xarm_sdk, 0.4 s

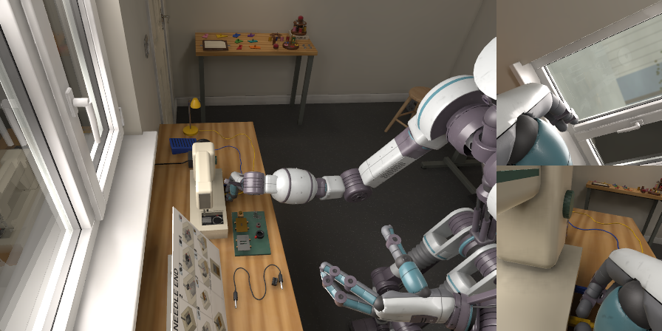R 756 -429 21, 38 -9 -92, -14 -99 4, 0, tips 22 43 133, 27 70 137, 9 56 78. L 573 308 591, 37 -93 6, -90 -33 28, 119, tips 21 14 152, 30 -130 154, 6 -130 154. Base. Camera 858 675 1136, -13 -75 -65, -99 12 5
right.set_servo_cartesian([755.8, -428.5, 21.1, 177.4, -22.9, -6.8])
right.set_gripper_position(0)
right.move_thumb(21.7, 42.7, 132.8)
right.move_index(27.1, 69.7, 137.0)
right.move_middle(8.7, 56.1, 78.3)
left.set_servo_cartesian([573.5, 308.4, 591.4, 77.1, -73.2, 33.8])
left.set_gripper_position(850)
left.move_thumb(21.4, 13.5, 151.9)
left.move_index(29.9, -129.6, 153.6)
left.move_middle(5.8, -130.1, 154.5)
base.move(0.0, 0.0, 0.0)

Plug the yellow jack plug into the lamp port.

right.set_servo_cartesian([756.0, -428.2, 20.4, 177.3, -22.9, -6.8])
right.set_gripper_position(111)
right.move_thumb(23.7, 32.9, 133.8)
right.move_index(25.8, 85.0, 134.6)
right.move_middle(8.8, 55.1, 85.3)
left.set_servo_cartesian([573.6, 308.4, 591.7, 77.1, -73.2, 33.9])
left.move_thumb(21.3, 13.5, 151.9)
base.move(0.2, -0.1, 0.0)
